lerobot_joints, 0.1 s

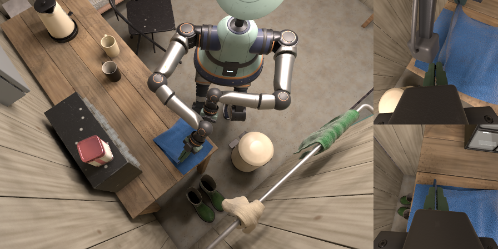R joints 96 23 -101 80 -121 89 -78, 608 -204 88, 46 -42 -78, -68 -73 -1, 3. L joints 89 -1 -91 93 -127 84 -96, 475 -107 81, 58 -12 -81, -21 -98 0, 2. Torso joints 252. Camera 813 -138 1224, -32 -5 -95, -10 99 -2
{"right_j1.pos": 95.8, "right_j2.pos": 23.4, "right_j3.pos": -101.2, "right_j4.pos": 79.9, "right_j5.pos": -121.0, "right_j6.pos": 88.9, "right_j7.pos": -78.2, "right_grip.pos": 3, "left_j1.pos": 88.8, "left_j2.pos": -1.1, "left_j3.pos": -91.4, "left_j4.pos": 93.0, "left_j5.pos": -127.3, "left_j6.pos": 84.3, "left_j7.pos": -95.9, "left_grip.pos": 3, "t1.pos": 252.0}

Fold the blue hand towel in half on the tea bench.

{"right_j1.pos": 92.2, "right_j2.pos": 17.6, "right_j3.pos": -102.4, "right_j4.pos": 71.4, "right_j5.pos": -123.3, "right_j6.pos": 84.8, "right_j7.pos": -78.5, "right_grip.pos": 1, "left_j1.pos": 85.2, "left_j2.pos": -0.8, "left_j3.pos": -92.6, "left_j4.pos": 89.4, "left_j5.pos": -130.4, "left_j6.pos": 85.2, "left_j7.pos": -93.1, "left_grip.pos": 0, "t1.pos": 253.1}
